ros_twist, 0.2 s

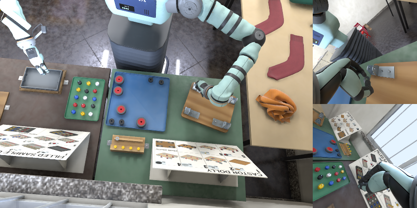R 469 -299 219, 14 10 -98, 81 57 18, 0, tips 12 34 104, 18 42 105, 4 41 105. L 333 383 80, 1 -1 -100, 76 65 0, 5, tips 15 -26 91, 15 -50 92, 6 -37 53. Base. Camera 794 206 1065, -33 -2 -94, -22 97 6

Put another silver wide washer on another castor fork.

right_twist: {linear: {x: 0.000, y: 0.000, z: 0.000}, angular: {x: 0.00, y: 0.00, z: 0.00}}
right_gripper: {position: 0.000}
right_thumb: {thumb_x: 0.000, thumb_y: 0.000, thumb_z: 0.000}
right_index: {index_x: 0.000, index_y: 0.000, index_z: 0.000}
right_middle: {middle_x: 0.000, middle_y: 0.000, middle_z: 0.000}
left_twist: {linear: {x: -0.113, y: 0.114, z: -0.096}, angular: {x: 0.02, y: -0.02, z: -0.57}}
left_gripper: {position: 0.000}
left_thumb: {thumb_x: 0.000, thumb_y: 0.000, thumb_z: 0.000}
left_index: {index_x: 0.000, index_y: 0.000, index_z: 0.000}
left_middle: {middle_x: 0.000, middle_y: 0.000, middle_z: 0.000}
cmd_vel: {linear: {x: 0.000, y: 0.000}, angular: {z: 0.00}}
